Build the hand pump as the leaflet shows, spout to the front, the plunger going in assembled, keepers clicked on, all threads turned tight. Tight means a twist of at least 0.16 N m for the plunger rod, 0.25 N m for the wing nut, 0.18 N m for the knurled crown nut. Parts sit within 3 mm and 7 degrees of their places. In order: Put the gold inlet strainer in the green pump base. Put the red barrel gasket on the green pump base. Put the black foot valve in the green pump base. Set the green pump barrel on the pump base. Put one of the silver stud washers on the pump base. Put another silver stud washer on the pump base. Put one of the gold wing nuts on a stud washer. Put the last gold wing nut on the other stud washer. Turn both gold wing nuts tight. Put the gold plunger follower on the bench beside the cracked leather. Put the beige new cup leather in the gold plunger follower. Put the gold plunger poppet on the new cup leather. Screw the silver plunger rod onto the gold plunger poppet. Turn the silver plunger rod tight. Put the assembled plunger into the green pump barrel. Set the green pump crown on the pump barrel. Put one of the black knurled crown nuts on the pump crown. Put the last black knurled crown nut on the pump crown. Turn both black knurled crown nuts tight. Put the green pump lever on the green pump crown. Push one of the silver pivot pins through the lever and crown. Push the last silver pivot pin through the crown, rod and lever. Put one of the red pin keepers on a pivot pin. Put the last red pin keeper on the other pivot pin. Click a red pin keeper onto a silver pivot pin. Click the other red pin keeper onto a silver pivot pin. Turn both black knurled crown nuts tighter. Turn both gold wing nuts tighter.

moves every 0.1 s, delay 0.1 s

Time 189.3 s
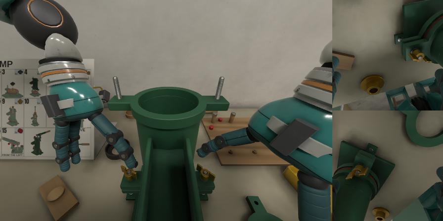C530 R527550272469595498547513413126t500425646i512574647m488574647e617491260 L466551289519594471595475482126t500575645i512426647m488426647e409443279 E500530

R496506482 L498509514
R495509479 L498512515
R496514484 L498515510
R498516494 L500515503
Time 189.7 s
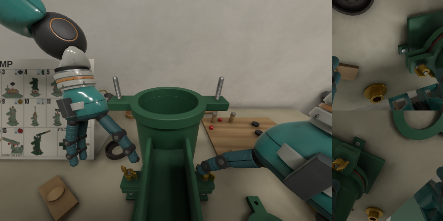C530 R525553265469595498547514413126t500425646i512574647m488574647e617494259 L466555295519594471595475482126t500575645i512426647m488426647e410446280 E500530

R498511502 L504510497
R496504508 L507504494
R496501511 L506501491
R498500512 L504500489
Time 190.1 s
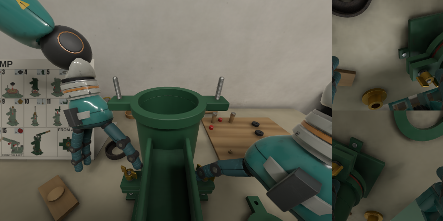C530 R524557267469595498547513413126t500425646i512574647m488574647e615498259 L468558293519594471595475482126t500575645i512426647m488426647e412450282 E500530

R501499512 L502500489
R504499511 L500500489
R508500511 L496500488
R511501509t500498499 L493500489
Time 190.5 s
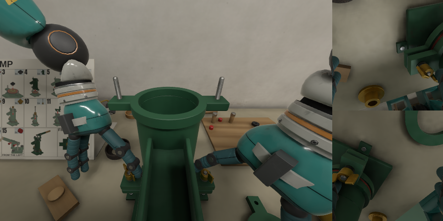C530 R524557271469595498547513413126t500426646i512574647m488574647e615497260 L468558289520594471595475482126t500575645i512426647m488426647e412448281 E500530

R513501506 L490500491
R513501502 L489501494
R513501499 L488501497
R512501496 L487501500t500496502
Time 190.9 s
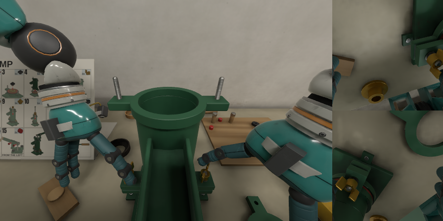C530 R529557273469595498547514413126t500423645i512574647m488574647e618495258 L464559285520594471595475482126t500578644i512426647m488426647e409447280 E500530

R510500493t500502501 L487501503t500495503
R508500490t500503501 L488501507t500494503
R505500489 L490500509t500493503
R502501488t500505502e504497496 L493500511t500493503e500501500
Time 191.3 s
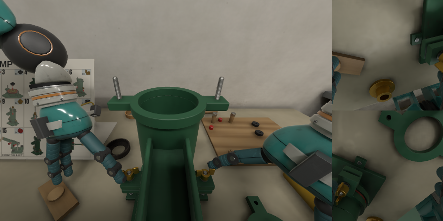C530 R533557270470595498547513413126t500422644i512574647m488574647e622493254 L459559287520594471595474481126t500577645i512426647m488426647e406447278 E500530

R500501488 L497501513
R497500489 L500500513t500497501
R494500490t500504502 L504500512t500499500
R491500491 L506500511t500501499
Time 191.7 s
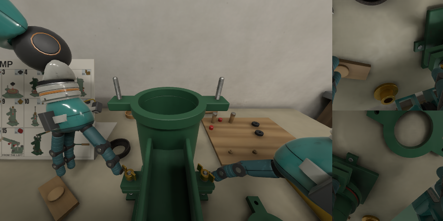C530 R533557265469595498546513412126t500424645i512574647m488574647e623493252 L458559292519594471595475481126t500571648i512426647m488426647e406449279 E500530

R489500494 L508500509t500503499
R487500496t500503501 L510500506t500504498
R487500500 L512500502t500505498
R488500504 L512500500t500506497
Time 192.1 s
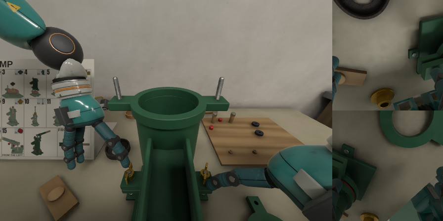C530 R527557263469595498546513412126t500429647i512574647m488574647e619497256 L463559295519594471595475481126t500570647i512426647m488426647e410450281 E500530

R490500507t500498499 L512500497t500507497
R491500509t500496499 L511501494t500508497
R493500511t500495498 L509500491t500508497
R496500512t500494498 L507500489
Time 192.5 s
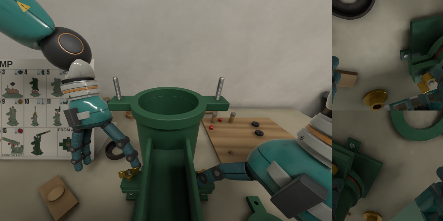C530 R524557266469595498547513413126t500429647i512574647m488574647e615499259 L467559293519594471595475482126t500575645i512426647m488426647e412450282 E500530

R499500512t500494497 L503500488
R503500513t500494497 L500500488t500502499
R506500512t500495498 L498500488
R509500511t500495498 L496500489
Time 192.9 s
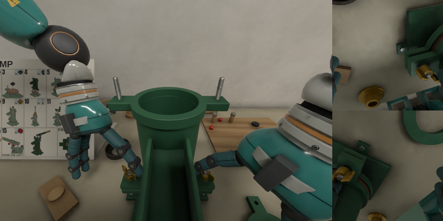C530 R524557271469595498547513413126t500426646i512574647m488574647e615498260 L468559289519594471595475482126t500578644i512426647m488426647e413448281 E500530

R511500507 L492501491t500499501
R513500504 L490501493t500498502
R513501501 L489500496t500496502e495496497
R513501498t500501501 L488500498t500494503
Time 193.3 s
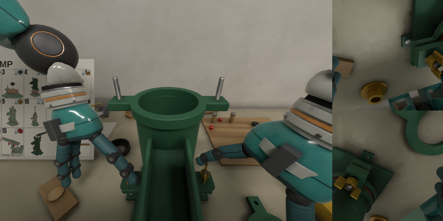C530 R528557273469595498547514413126t500421644i512574647m488574647e617495258 L465559286520594471595475482126t500581643i512426647m488426647e410447280 E500530

R511501494t500503501 L488501502t500493503
R509500492t500505502 L488501505t500493503
R506500490t500506503 L489501508t500492503
R504501489t500506503 L491501510t500492503
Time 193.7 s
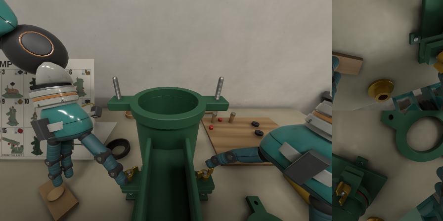C530 R533557271469595498547514413126t500421644i512574647m488574647e622493253 L460559287520594471595474482126t500577645i512426647m488426647e406447278 E500530

R501501488t500506503e503498497 L495501512t500493502
R499500488t500506503 L499500514
R495500489t500506502 L502500513
R493501490 L505500512t500501500
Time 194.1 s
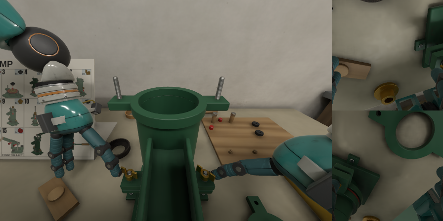C530 R533557266470595499547514413126t500424646i512574647m488574647e623493252 L458559291519594471595475481126t500570647i512426647m488426647e406448278 E500530

R490500492 L507500510t500503500
R488500495 L509500508t500504499
R487500498t500501500 L511500505t500505498
R487500501t500499500 L511500502t500505498
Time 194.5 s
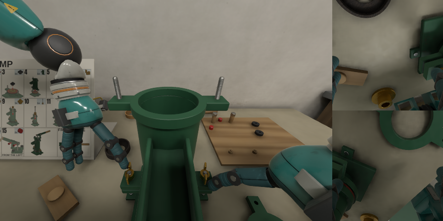C530 R529558263469595498546513412126t500429647i512574647m488574647e621496254 L462559295519594471595475481126t500570648i512426647m488426647e408450280 E500530

R489500505t500497499 L512500499t500506497
R490500508t500495498 L512500496t500507497
R493500510t500494498 L511500493t500508497
R495500511t500494498 L508500490t500508497
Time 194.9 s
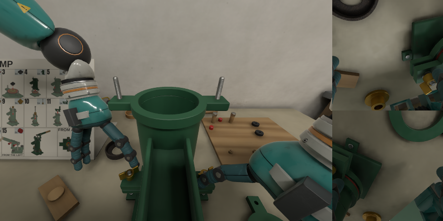C530 R524558265469595498547513413126t500430647i512574647m488574647e616499258 L466559295519594471595475482126t500573646i512426647m488426647e411450281 E500530

R498499512t500493498 L505500489t500504499
R500499513t500493497 L503500488t500502499
R504500512 L500500488
R507500511 L497501487t500499500
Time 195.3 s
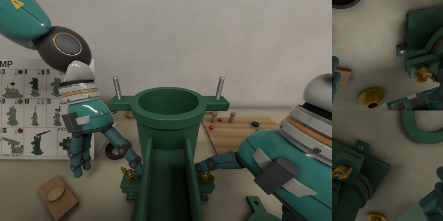C530 R523558270469595498547513413126t500425646i512574647m488574647e615498260 L468559290520594471595475482126t500577645i512426647m488426647e413449282 E500530

R510500509 L494501489e498494498
R512501506t500498499 L491500491
R513501503 L489500494t500497501
R513501500t500501500 L488500497
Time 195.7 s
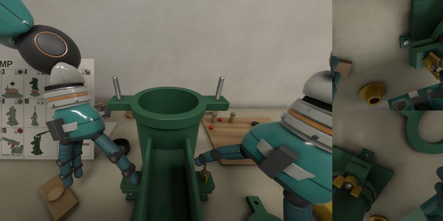C530 R527557273469595498547514413126t500421644i512574647m488574647e617496258 L466559286520594471595475482126t500579644i512426647m488426647e412447281 E500530

R512501497t500503501 L487501499t500495502
R511501494t500505502 L487501503e488504495
R509501491t500506503 L488501506t500494503e487507496
R506500489t500506503e507495494 L490501509t500493503e489507497
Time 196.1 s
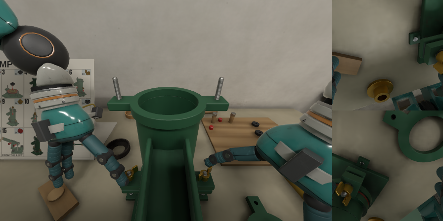C530 R533558271469595498547514413126t500421643i512574647m488574647e622494253 L460559286520594471595474482126t500578644i512426647m488426647e406448278 E500530

R502501488t500506503e504497496 L493501511t500493503e494507499
R499499488t500506503 L496499514
R497500488t500506502 L500500513
R495501489t500505502 L503501512
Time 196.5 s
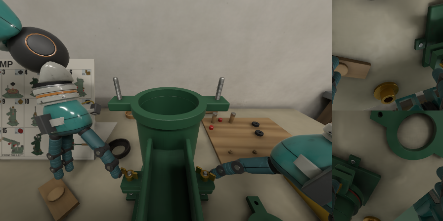C530 R533558266469595498547513413126t500425645i512574647m488574647e623493252 L458559291519594471595475481126t500571647i512426647m488426647e404450278 E500530

R492501491 L506500511t500501500
R490500493 L508500509t500502500
R488500496 L510500507t500504499
R487500500t500501500 L511500505t500505498
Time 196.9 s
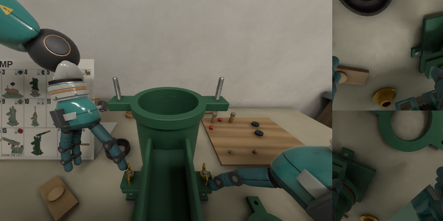C530 R530558263470595498546513412126t500428647i512574647m488574647e621496253 L461559295519594471595475481126t500570648i512426647m488426647e406452279 E500530

R488500503t500499500 L512500501t500505498
R490500505t500496499 L511501498t500506498
R493500504t500495498 L508500498t500507497
Rt500494497 Lt500507497
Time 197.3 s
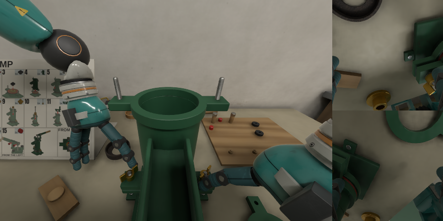C530 R525558264470595498547513413126t500430648i512574647m488574647e617499257 L465560295519594471595475482126t500572647i512426647m488426647e409452281 E500530

Rt500494497 L501500499t500506497
Rt500493497 Lt500502499
Lt500499500
Rt500493497
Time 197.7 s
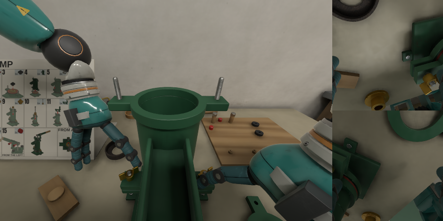C530 R525558264470595498547513413126t500427646i512574647m488574647e616499257 L466559295519594471595475482126t500577645i512426647m488426647e410452281 E500530

hold
Lt500499500
R499500503t500494498 L502500499
R497500507t500494498 L505500495
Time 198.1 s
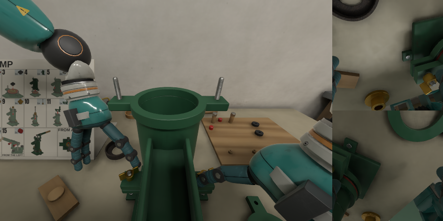C530 R525558264470595498547513413126t500425645i512574647m488574647e616499257 L466560295519594471595475482126t500575645i512426647m488426647e410452281 E500530

R496499511 L507500492
R497499512 L506501490t500501500
R499500512 L504500488t500502500
R503500512t500498498 L501500487
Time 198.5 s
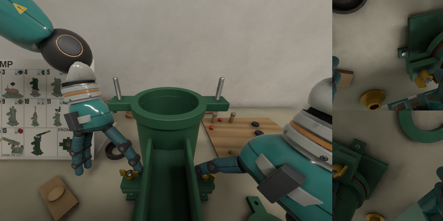C530 R523558269469595498547513413126t500422645i512574647m488574647e615499259 L468560292520594471595474482126t500574646i512426647m488426647e411452281 E500530

R506500511t500499499 L497500487
R509500509 L494500489
R511501506 L492500491
R513501503t500501500 L490501493
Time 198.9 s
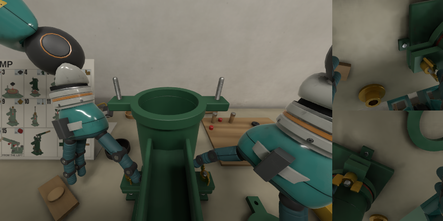C530 R526558273469595498547514413126t500421644i512574647m488574647e617497258 L466559286520594471595474482126t500578645i512426647m488426647e409449280 E500530

R513501500t500502501 L488501496t500497501
R512501497t500504502 L487501499
R510500494t500505503 L487501502t500495502e494498497
R508500491t500506503 L487501505t500494502
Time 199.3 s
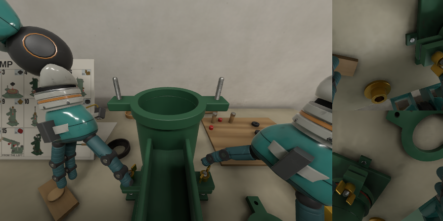C530 R531558273469595498547514413126t500420643i512574647m488574647e620495255 L462560285520594471595474482126t500579644i512426647m488426647e406449279 E500530

R506500489t500506503 L489501508t500493503
R503501489t500506503e505496495 L492501510
R500500488t500506502e502498498 L495500512t500494502
R498500489e500502499 L499500513
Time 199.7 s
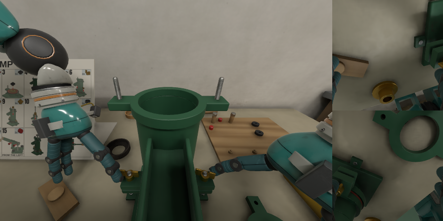C530 R533558268469595498547514413126t500424645i512574647m488574647e623493252 L458560289519594471595475481126t500574646i512426647m488426647e404450278 E500530

R495501489e498505501 L502500513t500499500
R492500491 L505499512
R490500493 L508500509t500503499
R488500495 L510501507t500504499
